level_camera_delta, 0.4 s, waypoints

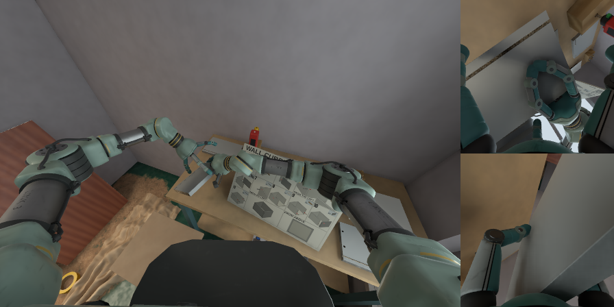R -103 546 467, -65 60 46, -43 -80 42, 7, tips 0 -19 146, 5 6 143, -4 7 143. L -108 522 456, 65 76 -8, 42 -26 87, 142, tips 0 103 132, 90 -52 133, -90 -52 133. Base. Head 1 45. Camera 1499, 0 71 71, 100 0 0

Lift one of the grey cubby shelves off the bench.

R513517491492498492543t500542466i462475451m537474449 Lt500500500i500500500m500500500 B500500500
